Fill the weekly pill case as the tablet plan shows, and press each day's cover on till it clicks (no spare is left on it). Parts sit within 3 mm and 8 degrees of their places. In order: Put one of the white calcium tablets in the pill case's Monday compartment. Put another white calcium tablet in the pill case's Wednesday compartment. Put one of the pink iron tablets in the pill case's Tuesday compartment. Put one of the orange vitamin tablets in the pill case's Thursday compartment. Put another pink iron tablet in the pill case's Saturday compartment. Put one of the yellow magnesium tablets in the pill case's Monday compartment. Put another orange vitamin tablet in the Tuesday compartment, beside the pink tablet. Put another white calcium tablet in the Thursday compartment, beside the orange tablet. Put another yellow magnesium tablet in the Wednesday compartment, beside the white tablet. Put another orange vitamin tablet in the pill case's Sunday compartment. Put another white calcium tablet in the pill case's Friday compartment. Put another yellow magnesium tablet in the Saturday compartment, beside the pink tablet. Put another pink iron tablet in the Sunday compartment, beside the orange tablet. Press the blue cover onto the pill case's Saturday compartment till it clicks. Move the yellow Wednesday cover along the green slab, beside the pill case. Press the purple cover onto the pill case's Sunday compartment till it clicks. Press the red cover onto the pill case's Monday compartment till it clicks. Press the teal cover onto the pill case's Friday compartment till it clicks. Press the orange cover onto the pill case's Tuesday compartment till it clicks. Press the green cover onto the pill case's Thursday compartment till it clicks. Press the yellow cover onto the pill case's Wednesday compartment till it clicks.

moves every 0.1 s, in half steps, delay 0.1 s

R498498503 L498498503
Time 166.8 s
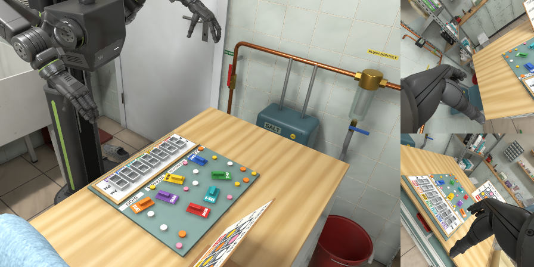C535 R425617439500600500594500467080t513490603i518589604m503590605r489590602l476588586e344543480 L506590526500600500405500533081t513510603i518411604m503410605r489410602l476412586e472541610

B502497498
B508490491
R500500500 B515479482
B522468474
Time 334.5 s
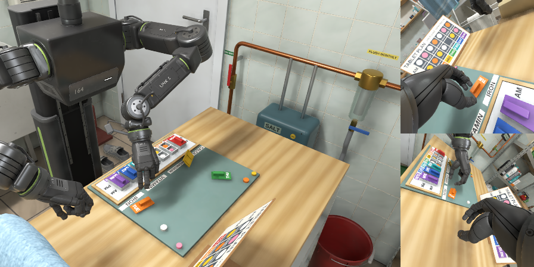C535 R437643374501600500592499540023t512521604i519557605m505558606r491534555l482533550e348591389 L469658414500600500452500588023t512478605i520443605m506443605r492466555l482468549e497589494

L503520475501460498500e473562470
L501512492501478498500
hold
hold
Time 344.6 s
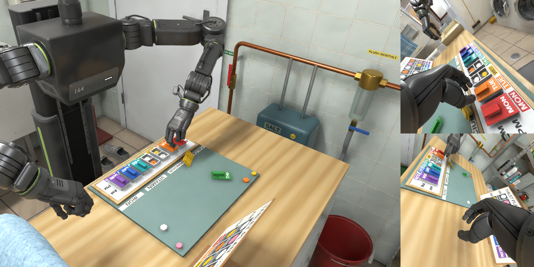C535 R437643374501600500592499540023t512521604i519557605m505558606r491534555l482533550e348591389 L492658465498600501547500588017t513475604i520445604m505445604r492465549l481466544e516594554

L616496425499448497500l501501504
L616498423499448497500r500500502
L613500426499450497500l501501503e501496438
L606504432499454497500e499500431
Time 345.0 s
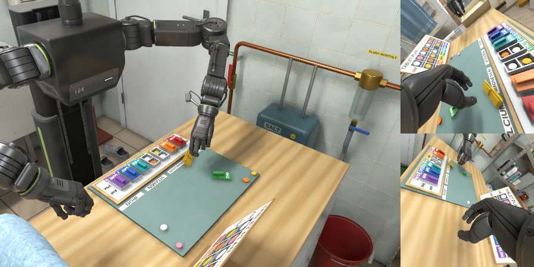C535 R437643374501600500592499540023t512521604i519557605m505558606r491534555l482533550e348591389 L510657453498600501520499598022t512478605i520443605m505443605r492466552l482467548e517593545

L586514446497462497500r500500502l500500502
L560522463497470497500
L533520481r500500502
hold
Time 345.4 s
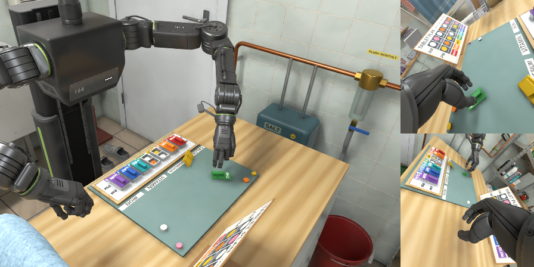C535 R437643374501600500592499540023t512521604i519557605m505558606r491534555l482533550e348591389 L524659444499600500500500600022t512478605i520443605m505443605r492466555l482467550e516594537

hold
hold
L499500502
hold
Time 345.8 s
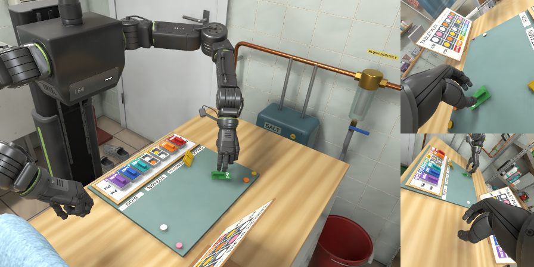C535 R437643374501600500592499540023t512521604i519557605m505558606r491534555l482533550e348591389 L525661443500600500498500600022t512478605i520443605m505443605r492466555l482467550e516594537

hold
L499506504
L499516504
L499528504
L501536503
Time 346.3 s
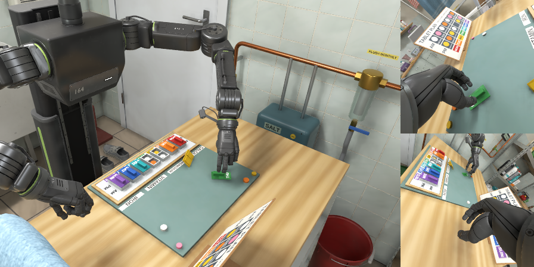C535 R437643374501600500592499540023t512521604i519557605m505558606r491534555l482533550e348591389 L525663443500600500498500600022t512478605i520443605m505443605r492466555l482467550e516595537

L501534503
L499526504
L499514504
L499508504
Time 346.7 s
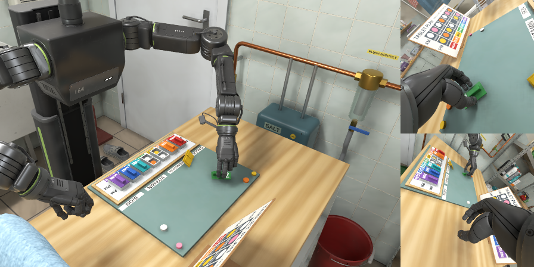C535 R437643374501600500592499540023t512521604i519557605m505558606r491534555l482533550e348591389 L525668443500600500498500600022t512478605i520443605m505443605r492466555l482467550e516598536

hold
hold
hold
Lt500496500i500503500m500503500
L499498502500498500500t500493500i500505500m500505500
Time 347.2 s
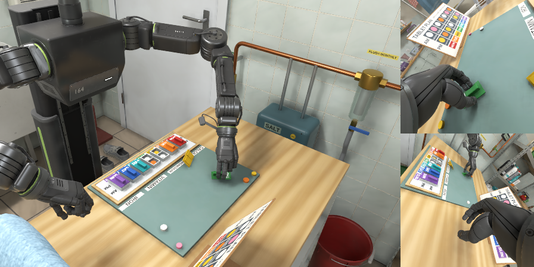C535 R437643374501600500592499540023t512521604i519557605m505558606r491534555l482533550e348591389 L525668443500600500498500600021t512478605i520444605m505444605r492466555l482467550e516599536

Li500505500m500505500
Lt500494500i500505500m500505500
Lt500494500i500505500m500505500
Lt500499500i500506500m500506500
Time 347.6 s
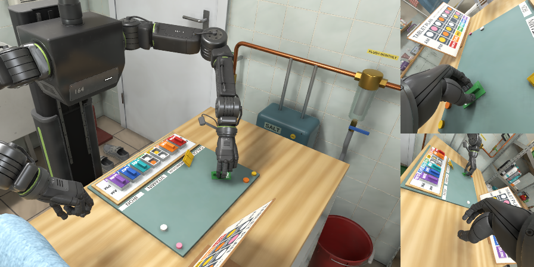C535 R437643374501600500592499540023t512521604i519557605m505558606r491534555l482533550e348591389 L525668443500600500497500600009t512471605i520449606m505449606r492466555l482467550e516598536

Lt501494498i500502499m500502499
Lt501486495i499505498m500505497r500500498l500500498
Lt502479491i499507496m500507495
L499496504t502480492r500500497l501500498
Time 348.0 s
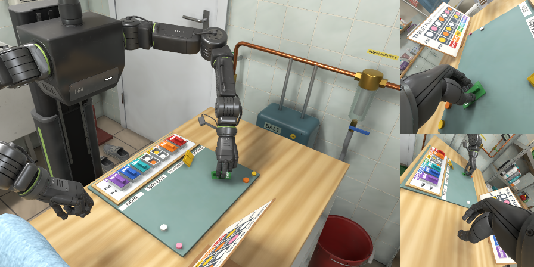C535 R437643374501600500592499540023t512521604i519557605m505558606r491534555l482533550e348591389 L525668443500600500497500600007t513470605i520450606m505450606r492466554l482467549e516598536

L499472502i498510497m499510496l501500498
Re503500499 L499448502500496500500t502482493r500500498e501466503
L499440502500476500500r500500498l500500498e499446502
L499446504502454501500i498510496m500510495r500500498l500500498e497438497
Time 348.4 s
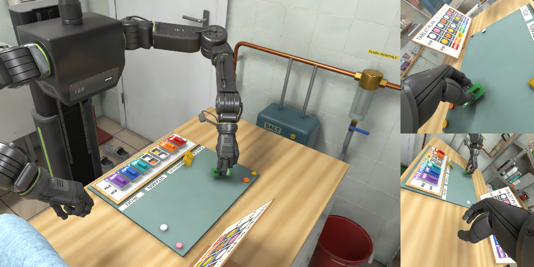C535 R437643374501600500592499540023t512521604i519557605m505558606r491534555l482533550e348591389 L525662443500600500494500600007t513470604i520450606m505450606r492466551l483467547e516594537

L499460502500434500500e496450494
L500472500500424500500r500500498l500500498
L501484498500418500500
L501494496500416500500
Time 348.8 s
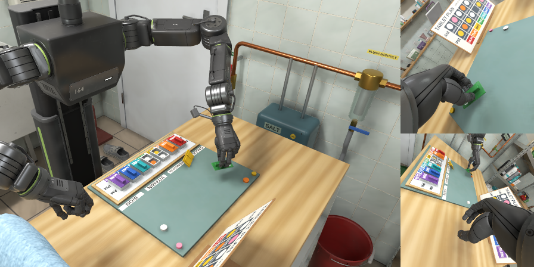C535 R437643374501600500592499540023t512521604i519557605m505558606r491534555l482533550e348591389 L525657443499600501456499590007t513470604i520450605m506450605r492466549l482467545e516587535

L501504496498416499500r500499498l500499499
L501514498499418497500e492510450
L500530500499428497500e491518447
L500544500498442499500e490522449
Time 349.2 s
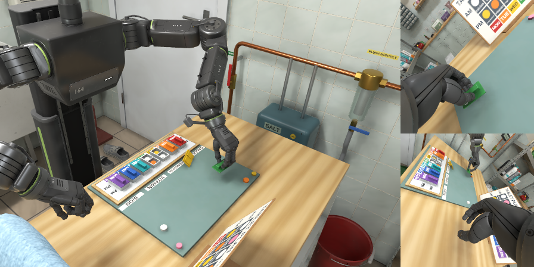C535 R437643374501600500592499540023t512521604i519557605m505558606r491534555l482533550e348591389 L525659442500600501421499562007t513470604i520450605m506450605r492465548l482466544e515589528

L499554502500462500500e492532460
L499554504r499499499l500499499
L499538504
hold
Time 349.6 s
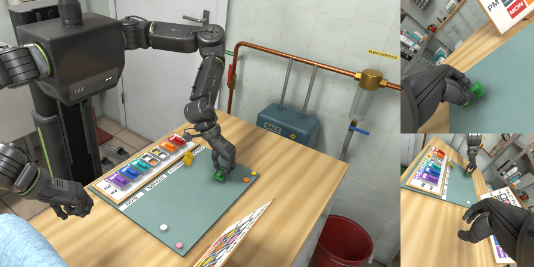C535 R437643374501600500592499540023t512521604i519557605m505558606r491534555l482533550e348591389 L525667442500600501412499548007t513470604i520450605m506450605r491465547l482465543e514593523

hold
hold
hold
hold
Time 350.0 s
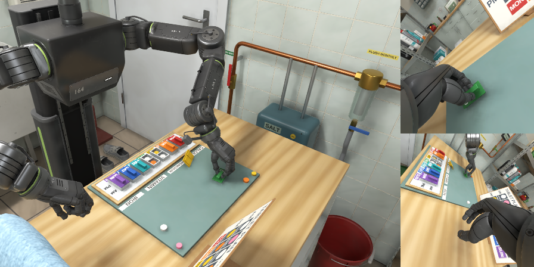C535 R437643374501600500592499540023t512521604i519557605m505558606r491534555l482533550e348591389 L525668442500600501412500548007t513470605i520451605m506451605r491465547l482465543e514594523

hold
R500498504
R506494507501500496500
R515488512506500490500
R525478518510500480500
R537466525515502472500
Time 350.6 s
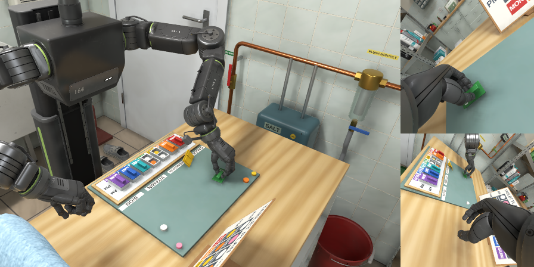C535 R439642375504600502592496540023t512521604i519557605m505558606r491534555l482533550e348592389 L525668442500600501412500548007t513470605i520451605m506451605r491465547l482465543e514594523

R547452527520504461500
R555438528525508452500
R561424524528514445500
R563410514531522439500
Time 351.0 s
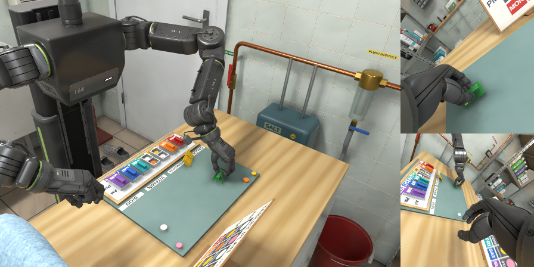C535 R447634380525596513589472536023t512521604i519557605m505558606r491534555l482533550e347592389 L525668442500600501412500548007t513470605i520451605m506451605r491465547l482465543e514594523

R561398498534530436500
R553392480536540437500
R544390459539550440500
R531398437543560446500
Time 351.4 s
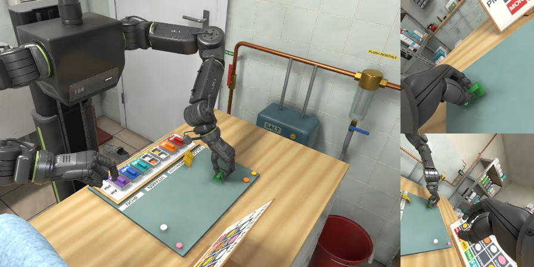C535 R458617379559578522577438513023t512521604i519557605m505558606r491534555l482533550e345594390 L525668442500600501412500548007t513470605i520451605m506451605r491465547l482465543e514594523

R515412418547568456500
R497438404550574470500
R481468400556576488500
R466500405561572505500
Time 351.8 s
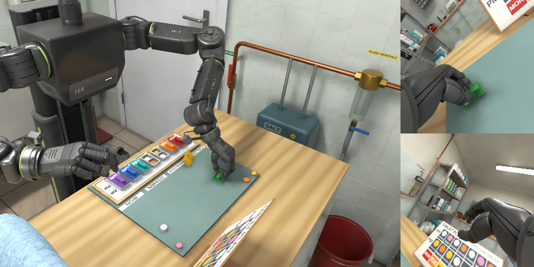C535 R462603366582556513557424469023t512521604i519557605m505558606r491534555l482533550e342596391 L525668442500600501412500548007t513470605i520451605m506451605r491465547l482465543e514594523

R457534423565564521500
R452570447559552541500
R456604476545530561500
R466616499518502574500e514500491
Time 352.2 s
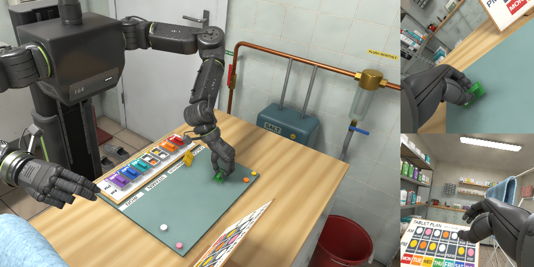C535 R455610353577563504546448428023t512521604i519557605m505558606r491534555l482533550e340596393 L525668442500600501412500548007t513470605i520451605m506451605r491465547l482465543e514594523

R476610516493474579500
R483592528477454575500
R484574535471440568500
R484560541472430560500
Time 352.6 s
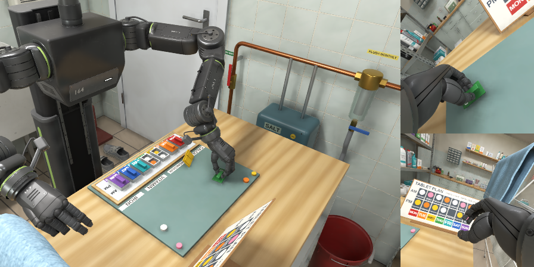C535 R450628354544589509572471436023t512521604i519557605m505558606r491534555l482533550e344595390 L525668442500600501412500548007t513470605i520451605m506451605r491465547l482465543e514594523

R483546543475424552500
R482534545477420542500
R485522544480420533500
R486514542484422524500
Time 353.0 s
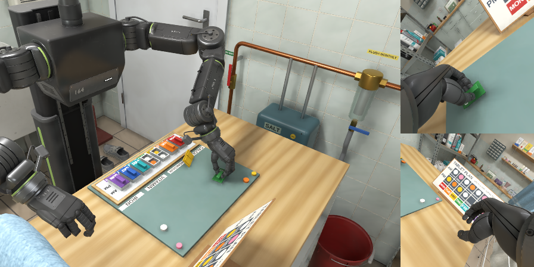C535 R446637361513599507596490475023t513521604i519557605m505558606r491534555l482533550e349595388 L525668442500600501412500548007t513470605i520451605m506451605r491465547l482465543e514594523

R488506541487426516500e530490490
R488502536491432512500e524486492
R492496531493440506500e522484494
R492496527495450502500e519486495
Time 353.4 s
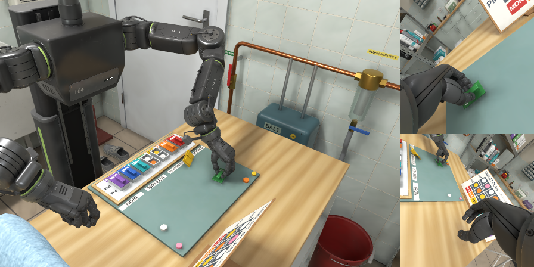C535 R444638367501600503599499516023t513521604i519557605m505558606r491534555l482533550e353593387 L525668442500600501412500548007t513470605i520451605m506451605r491465547l482465543e514594523

R494494521496460500500
R495494517496470500500
R497494512498480499500
hold
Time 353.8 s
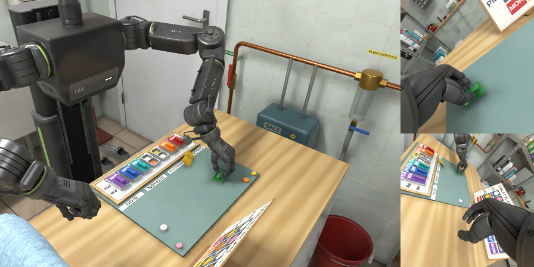C535 R443638370500600500593500537023t513521604i519557605m505558606r491534555l482533550e354592387 L525668442500600501412500548007t513470605i520451605m506451605r491465547l482465543e514594523

hold
hold
hold
Lt502485495i499507498m499507497r500499500
R502500505 L499500502500498500500t501494498i500503499m500503499
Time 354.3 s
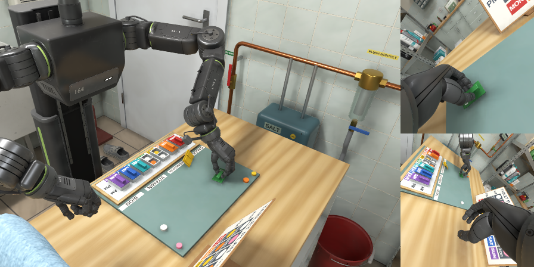C535 R443637370500600500592500540023t513521604i519557605m505558606r491534555l482533550e354592386 L525668442500600501412500548007t513470605i520451605m506451605r491465547l482465543e514594523

R518504520500506500500 Lt500501500i500499500m500499500r500501500
R540508540499512502500 Lt500501500i500499500m500499500r500501500
R566514561499522502500 Lt500501500i500498500m500498500
R585518579500528500500 L501496503t500502500i500498500m500498500
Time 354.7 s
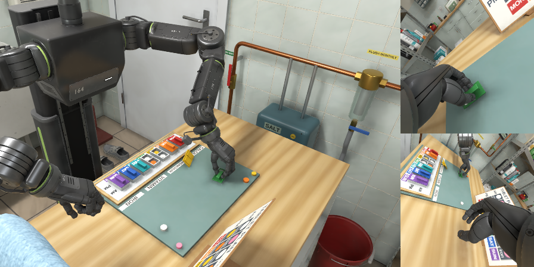C535 R447638373500600500593500536023t512521604i519557605m505558606r491534555l482533550e357591386 L525668442500600501412499547010t513472605i520449606m506449606r491465547l482465543e514594523

R598522588500532500500 L501474503t500505500i500495500m500495500r500500501l500500501
R603522594499532497500e582478487 L501446503t500507500i500495500m500495500l500501503
R604522597499532497500 L499410504t500505500m500496500r500501505
R603522599499532497500 L500386506498502499500r500501504l501502504
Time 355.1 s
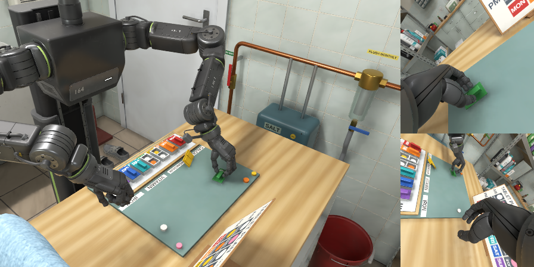C535 R463642386499600500598501520023t513521604i519557605m505558606r491534555l482533550e369589384 L525664442500600501412499547021t513477605i520444606m506444605r491465548l481466544e514590524

R604522597501532498500 L502382527498512499500r500501506l500500503e504436551
R604522597501532498500 L507396552500526500500
R604522597499534497500 L513428587500544500500r500499503l500500501
R604522597498534499500 L517460614500560500500r500500502l501500501
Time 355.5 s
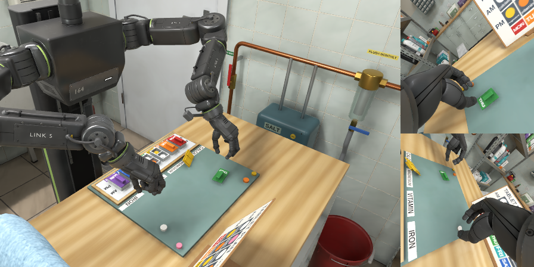C535 R479646401499600500600501502023t513521604i519557605m505558606r491534555l482533550e388586384 L526646447500600500416500554023t512479605i520443606m506443606r492466554l481466548e515581536

R606522598499534497500e639502535 L521482633500568500500r500500501
R606524596499534497500e641508547 L522494640499572502500l500500501
R606522596499534497500e642508560 L522498640499574502500
R604524595499534497500 L520500639499574502500
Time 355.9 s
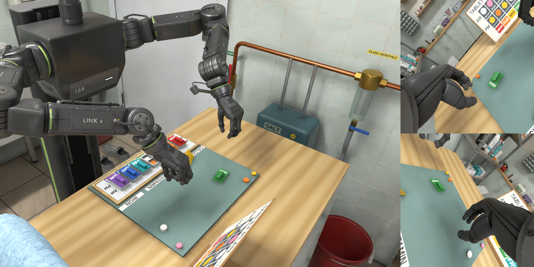C535 R496650417499600500599501483023t513521604i519557605m505558606r491534555l482533550e410586391 L530642467500600500441500581023t512479605i520443606m506443606r492466555l482466549e513583564

R603522594499534497500 L521500637498574499500
R601524592499534497500 L521500637498572499500
R598524588501532498500e616530599 L521500631498570499500
R589528580500530500500 L519498621500566500500
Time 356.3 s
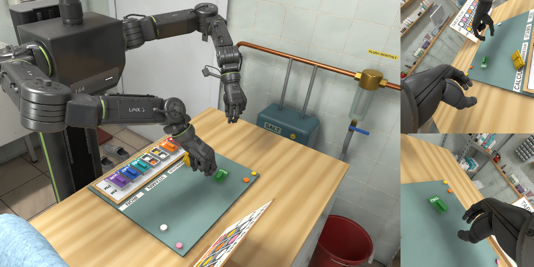C535 R513654432499600500594501465023t513521604i519557605m505558606r491534555l482533550e430590404 L533643489500600500478500598023t512479605i520443606m506443606r492466555l481466549e505589584

R568532563498524499500 L514498600499554502500
R544532541498518499500 L509498575499542502500
R522524521 L504500545
L500500522500514500500
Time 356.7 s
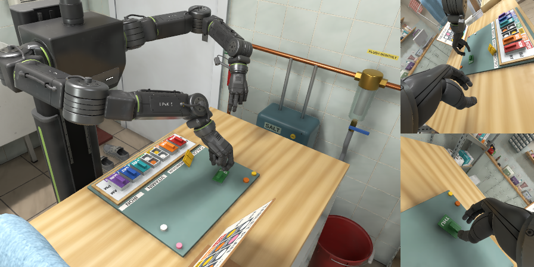C535 R525659442499600500589501454023t513521604i519557605m505558606r491534555l482533550e441595416 L536642505500600499508501600023t512479605i520443606m506443606r492466555l481466549e501592591

R501504503501502498500
hold
hold
hold
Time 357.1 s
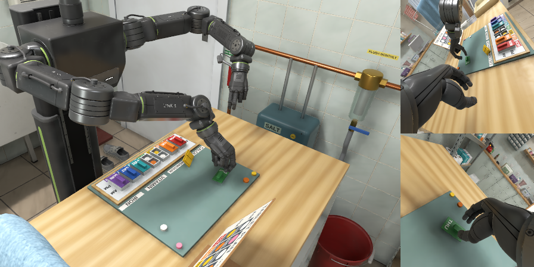C535 R526660442499600500588501452023t513521604i519557605m505558606r491534555l482533550e441596416 L536643507500600499512501599023t512479605i520443606m506443606r492466555l481466549e501593592

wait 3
R496498499
R495500496 L494498498
hold
R495500496
L496498499
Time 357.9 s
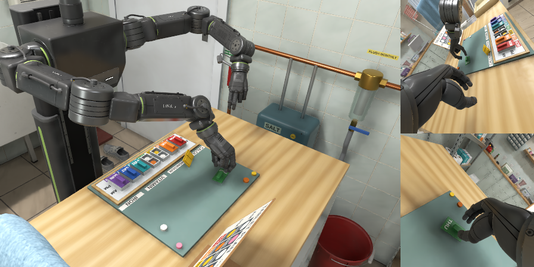C535 R525661442499600500588501452023t513521604i519557605m505558606r491534555l482533550e441596416 L536643507500600499512501599023t512479605i520443606m506443606r492466555l481466549e501592592

R496498499 L496498499
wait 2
R496506499
R496514499500498500500
R496526499
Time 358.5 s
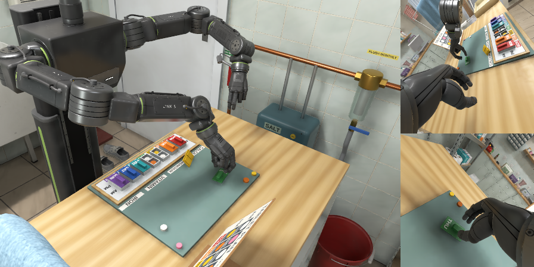C535 R525662442499600500588501453023t513521604i519557605m505558606r491534555l482533550e441596416 L536643507500600499512501599023t512479605i520443606m506443606r492466555l481466549e501592591

R496534499
R496532499499498497500
R497526501
R497514501
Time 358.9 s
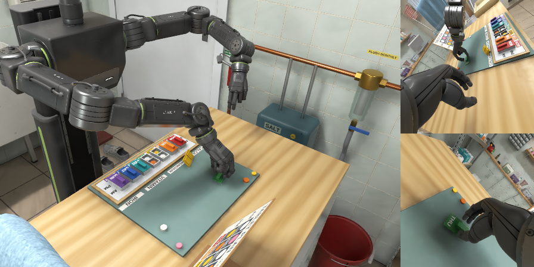C535 R525667442500600500589500454023t513521604i519557605m505558606r491534555l482533550e441599416 L536643507500600499512501599023t512479605i520443606m506443606r492466555l481466549e501592591

R497508501500500500500
hold
hold
hold
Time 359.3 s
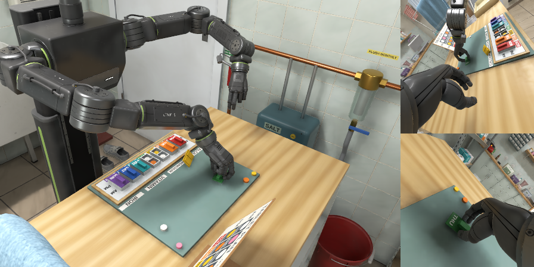C535 R525668442500600500589500454023t513521604i519557605m505558606r491534555l482533550e441600417 L536643507500600499512501599023t512479605i520443606m506443606r492466555l481466549e501592591

R496498499
Rt500502500i500498500m500497500
Rt500505500i500496500m500494500
R498498499500498500500
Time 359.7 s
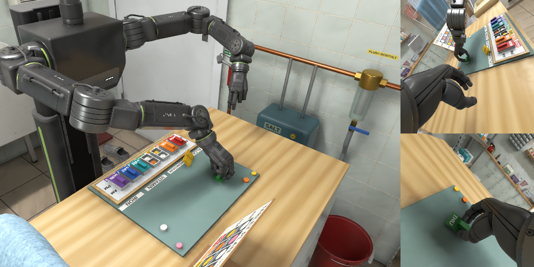C535 R525668442500600500589500454019t513523605i519555605m505555606r491534555l482533550e441600416 L536643507500600499512501599023t512479605i520443606m506443606r492466555l481466549e501592591

Rt500504500i500496500m500494499
Rt500504500i500496500m500494499
Rt500504500i500496500m500495500
Rt500503500i500496500m500498500
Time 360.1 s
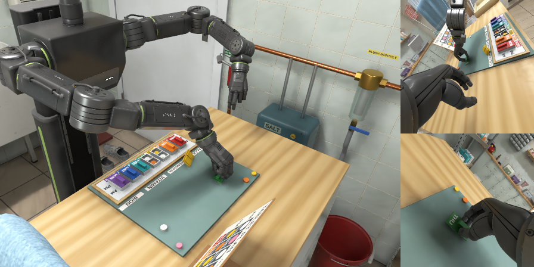C535 R525668442500600500589500454010t513527605i519551605m505549605r491534555l482533550e441600416 L536643507500600499512501599023t512479605i520443606m506443606r492466555l481466549e501592591

Rt500500499i500496500m500501500
Rt500507498i500498499m500497498
Rt501514495i499496498m500493497r500500498l501501498
R496494500t502520493i499493497m500491496
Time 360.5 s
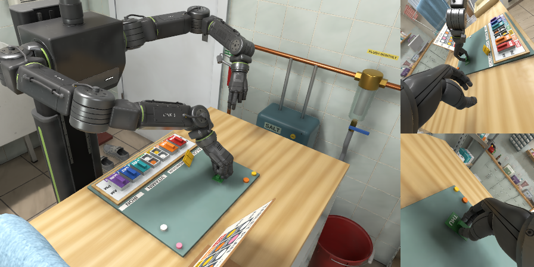C535 R525668442500600500589500454008t513528604i520550605m505549605r491534555l482533549e441600416 L536643507500600499512501599023t512479605i520443606m506443606r492466555l481466549e501592591

R496472500r500500498e499482497
R491446501500496500500t502517494m499491496r500500498l500500498e495464491 Le501494496
R470432505500478500500r500500498e475452466
R440434511500456500500r500500498l500500498e456450444
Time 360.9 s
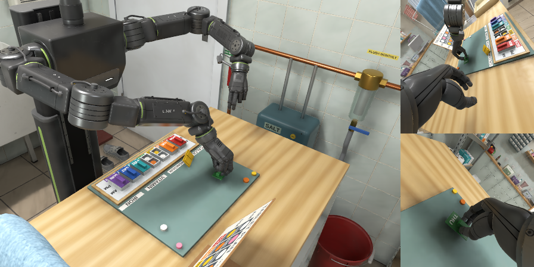C535 R524662442500600500590500457007t513529604i520549605m505548605r491534552l482533547e440596414 L536643507500600499512501599023t512479605i520443606m506443606r492466555l481466549e501592591

R412454517500438500500e431460423
R393474520502426501500i498492497r500500498l500501498e423468422
R385488524502420501500
R383496525502416501500
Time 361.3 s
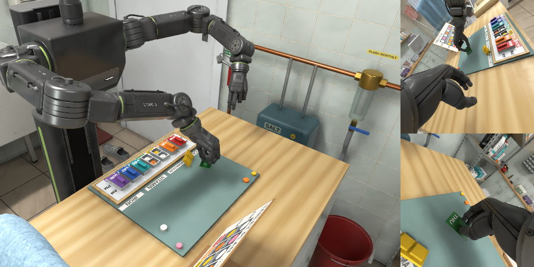C535 R509656445500600499600500493007t513529604i519550605m505548605r492534550l482534545e428590402 L536643506500600499512501599023t512479605i520443606m506443606r492466555l481466549e501592591

R381498524502416501500r500501498l500501498
R381500524502416501500
R381500524502416501500e428478459
R381500524502416501500
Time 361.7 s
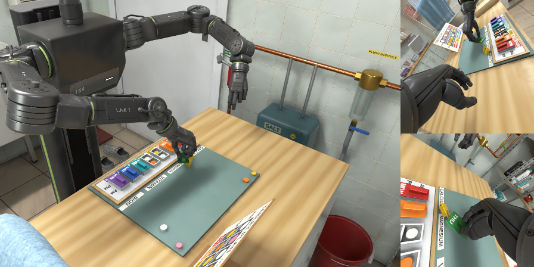C535 R491656449500600499592500539007t513529604i519550605m505548605r492535548l482535543e415587393 L536643507499600499512501599023t512479605i520443606m506443606r492466555l481466549e501592591

R383506525502416501500r500501499
R392514524502420501500
R415526518502438501500
R444534512501460503500
